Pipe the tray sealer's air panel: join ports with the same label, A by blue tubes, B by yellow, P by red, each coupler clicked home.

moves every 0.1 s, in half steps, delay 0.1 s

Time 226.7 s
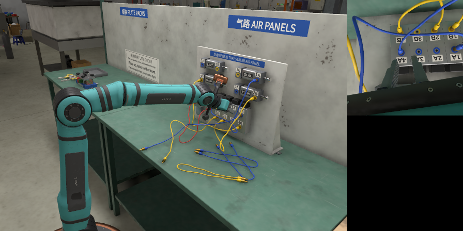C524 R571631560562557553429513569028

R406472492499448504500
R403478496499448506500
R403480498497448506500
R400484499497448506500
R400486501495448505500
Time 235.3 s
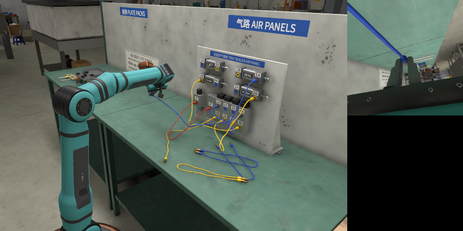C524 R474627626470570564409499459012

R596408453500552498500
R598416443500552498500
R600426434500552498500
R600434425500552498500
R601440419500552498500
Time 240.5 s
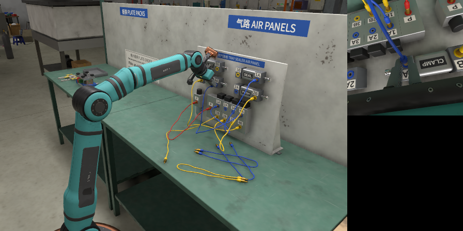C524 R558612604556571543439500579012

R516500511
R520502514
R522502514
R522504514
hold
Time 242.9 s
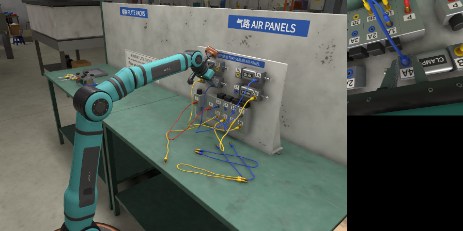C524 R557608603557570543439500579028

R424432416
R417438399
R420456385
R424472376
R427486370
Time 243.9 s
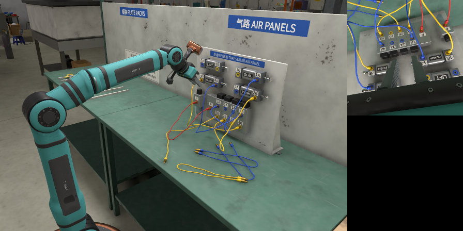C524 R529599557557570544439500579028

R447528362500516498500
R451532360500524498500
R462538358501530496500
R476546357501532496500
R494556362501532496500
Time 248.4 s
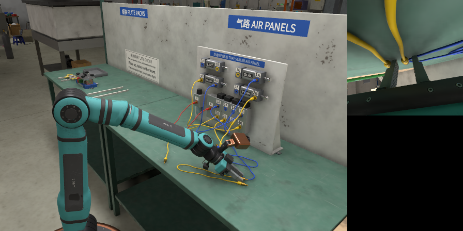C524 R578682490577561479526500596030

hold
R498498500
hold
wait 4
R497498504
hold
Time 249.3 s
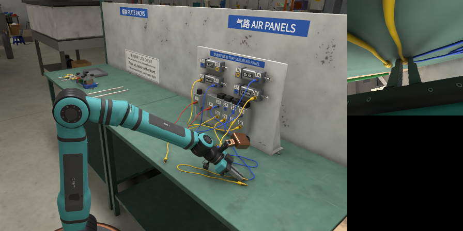C524 R578682490577561479526500596012

hold
hold
hold
R491484502
R483464505
R468436506
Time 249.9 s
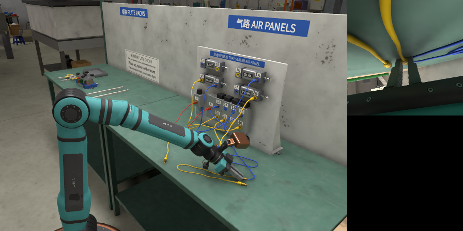C524 R577680491577561479526500596012

R458414508
R446398518500492498500
R438388529500484498500
R432386546500474498500
R429390562500468498500
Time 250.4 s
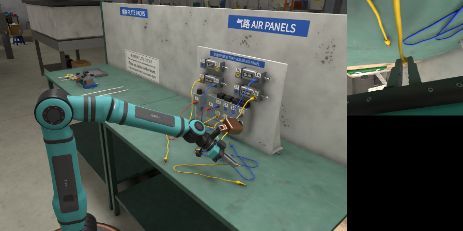C524 R565659497579560486518500598012

R429396576500462498500
R429402586500460498500
R433406595500458498500
R438410602501458496500
R446418614501458496500
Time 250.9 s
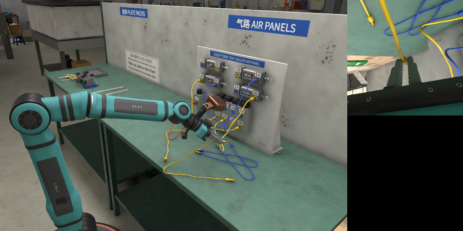C524 R552641514581559507491501600012

R455424622503458496500
R467432632502458498500
R478442638502458498500
R496454642502458498500
R516468641502458498500
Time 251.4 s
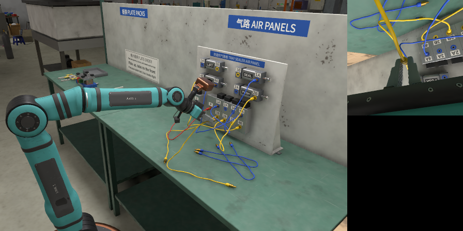C524 R547629541576558530463501593012

R544488633503458496500
R567510621503458496500
R582538603503464496500
R589560588502470498500
R586580573502480498500
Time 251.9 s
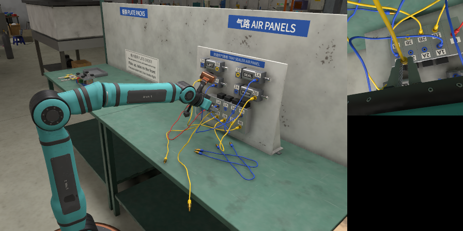C524 R561634563567556548441500581012

R580592562
R562586546
R544572535
R525546519
hold
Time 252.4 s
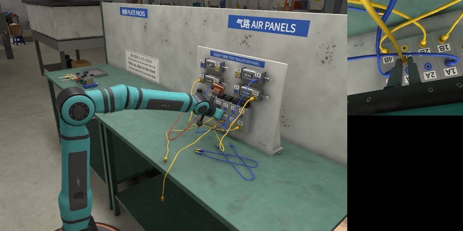C524 R571648571566556551439500579012

hold
hold
hold
hold
hold
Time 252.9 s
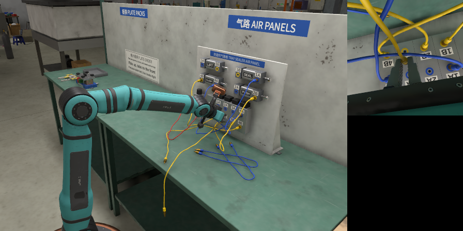C524 R572649572566556551439500579012

R500496498
hold
hold
hold
hold
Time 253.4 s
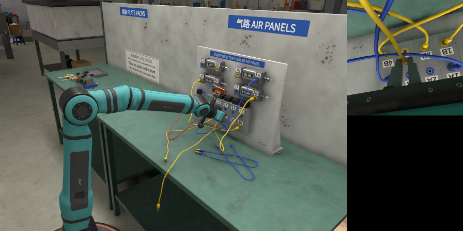C524 R572649572566556551439500579012

hold
hold
hold
hold
hold
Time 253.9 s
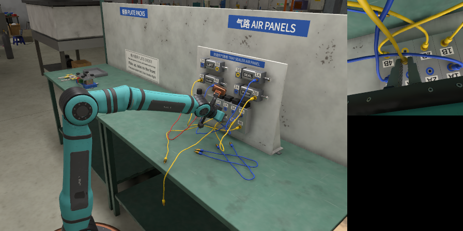C524 R572649572566556551439500579012

hold
hold
hold
hold
hold
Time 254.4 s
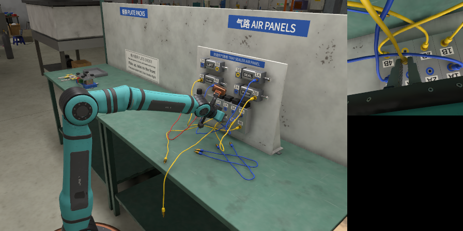C524 R572649571566556551439500579012

hold
hold
hold
hold
hold
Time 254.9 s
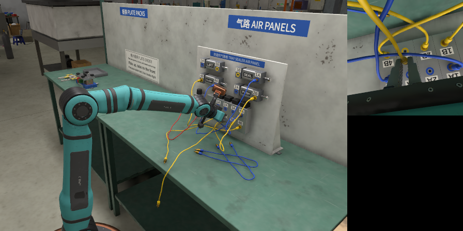C524 R572649572566556551439500579012

hold
hold
hold
hold
hold
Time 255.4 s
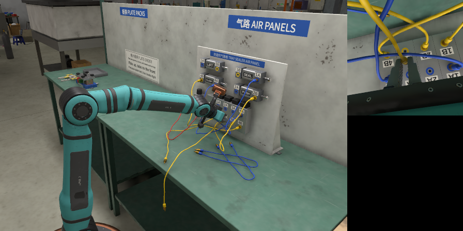C524 R572649572566556551439500579012

hold
hold
hold
hold
hold
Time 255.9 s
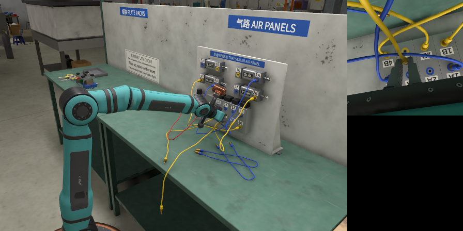C524 R572649571566556551439500579012

hold
hold
hold
hold
hold
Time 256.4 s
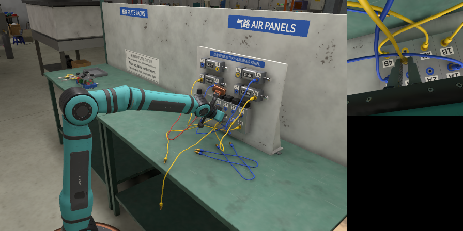C524 R572649572566556551439500579012

hold
hold
hold
hold
hold
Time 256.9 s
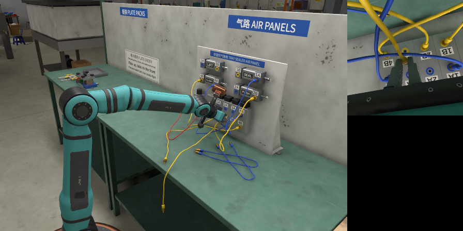C524 R572649572566556551439500579012

hold
hold
hold
hold
hold
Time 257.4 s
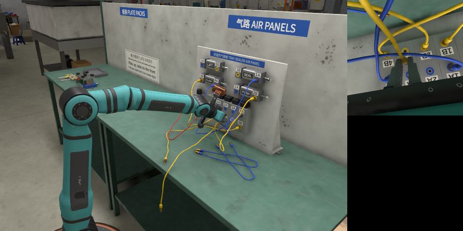C524 R572649572566556551439500579012

hold
hold
hold
hold
hold
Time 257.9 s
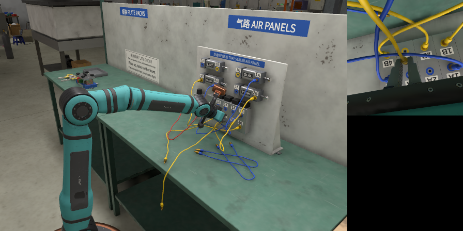C524 R572649572566556551439500579012

hold
hold
hold
hold
hold
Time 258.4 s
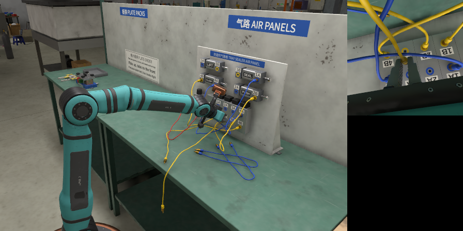C524 R572649572566556551439500579012

hold
hold
hold
hold
hold
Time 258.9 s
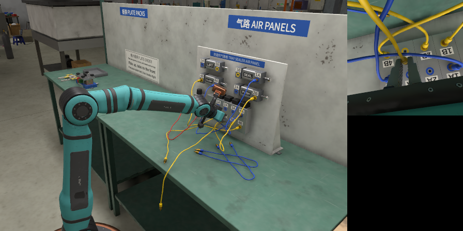C524 R572649572566556551439500579012

hold
hold
hold
hold
hold
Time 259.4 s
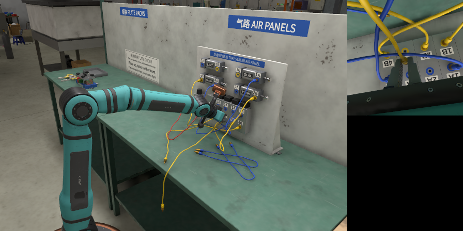C524 R572649572566556551439500579012

hold
hold
hold
hold
hold
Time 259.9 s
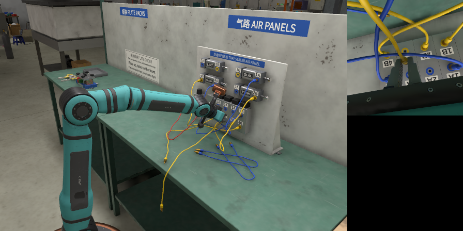C524 R572649571566556551439500579012

hold
hold
hold
hold
hold
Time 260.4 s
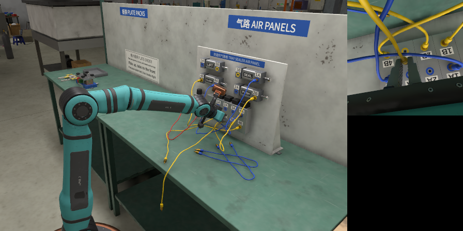C524 R572649572566556551439500579012

hold
hold
hold
hold
R500512500
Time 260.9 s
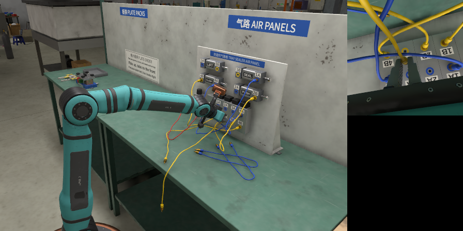C524 R572649572566556551439500579012

R504526503
R507538505
R511540508
R512534510
R514524511
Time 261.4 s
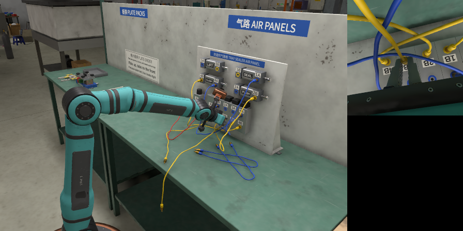C524 R574656573566556551439500579012

R514514511
R514506511
R512502510
R513498509
R513496509
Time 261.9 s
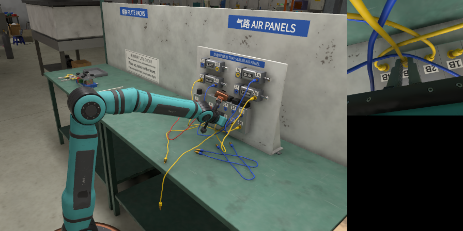C524 R576658575566556551439500579012

R513496509
R513494509
R511496508
R511496508
hold
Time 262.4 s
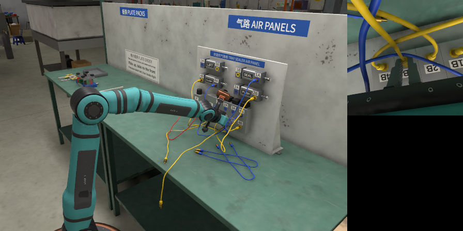C524 R578658576565557551439500579012

hold
hold
hold
hold
hold
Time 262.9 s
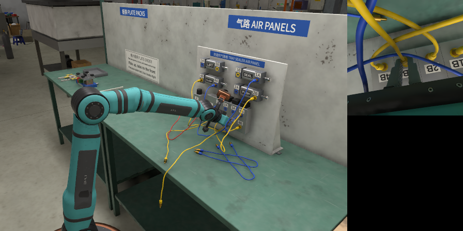C524 R579658577565556551439500579012

R505494505
R507492505
hold
hold
R509494508
